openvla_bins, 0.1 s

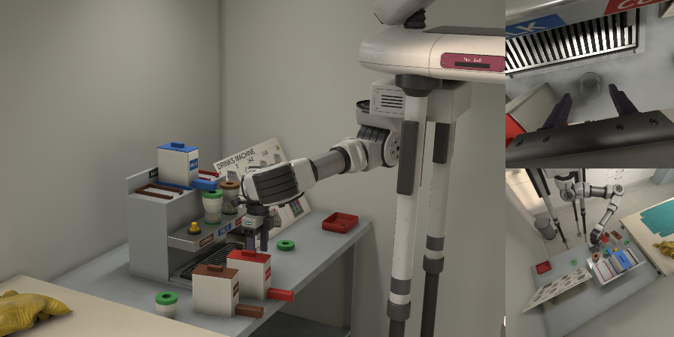R 14 241 2047, 0 96 28, 47 -25 85, 68. Base. Camera 878, 0 -96 -28

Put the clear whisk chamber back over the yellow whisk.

128 128 128 128 128 128 159 128 128 128
